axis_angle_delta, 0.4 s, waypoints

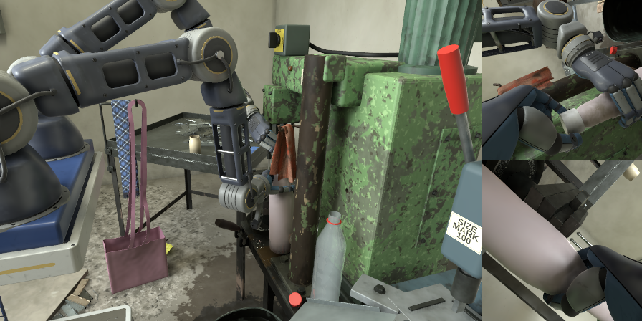R 792 84 674, 99 0 -17, 0 100 0, 23, tips 12 21 103, 17 63 104, 4 50 104, -10 54 102. L 760 88 779, 75 -27 -61, 35 94 1, 20, tips 10 -17 104, 12 -61 105, 5 -38 53, -9 -36 47. Camera 411 -675 1066, 28 89 -35, 96 -29 1

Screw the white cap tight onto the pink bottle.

right position: -0.1 -0.1 -0.1; gripper: 0.8; thumb: 0.4 2.1 -0.7; index: 0.0 -1.4 -0.3; middle: 0.0 -0.8 -0.3; ring: 0.0 0.0 0.0
left position: 0.1 -0.2 0.2; rotation: 0.07 0.44 0.89 13.4; gripper: 3.0; thumb: 0.2 0.7 0.0; index: 0.0 -0.7 0.0; middle: 0.0 0.1 0.6; ring: 0.0 0.1 0.6
